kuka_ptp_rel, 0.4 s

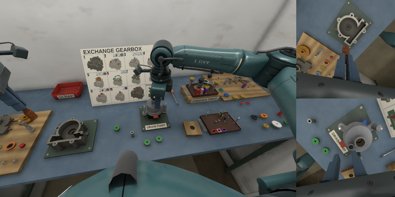R joints 90 33 -87 105 -89 93 1, 430 -102 1002, -1 0 -100, 95 -32 -1, 26. L joints 107 71 -88 113 -78 103 -22, 391 328 1101, 1 0 -100, -91 -42 -1, 5. Torso joints 423. Base. Head -9 45. Camera 110 -12 1354, 70 -11 -70, -15 -99 0

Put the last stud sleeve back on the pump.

R: PTP_REL {A1 -1.83, A2 -12.45, A3 -1.37, A4 -0.09, A5 -2.08, A6 -1.30, A7 3.32}
L: PTP_REL {A1 -0.03, A2 -0.03, A3 -0.02, A4 0.05, A5 -0.03, A6 -0.04, A7 0.07}
L: GRIP(0.0)
